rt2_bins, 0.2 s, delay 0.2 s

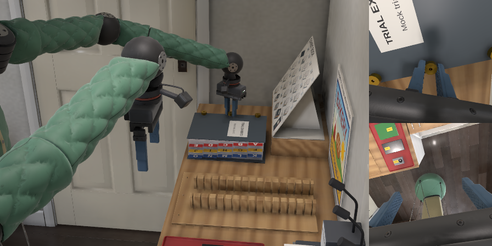R 625 -145 488, 0 0 -100, 0 -100 0, 110. L 728 865 93, 0 0 -100, -89 46 0, 20. Base. Camera 869 -1155 1081, -14 88 -46, 99 15 -2

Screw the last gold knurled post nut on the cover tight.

0 128 128 128 128 128 128 0 128 128 128 129 128 187 171 128 128 128
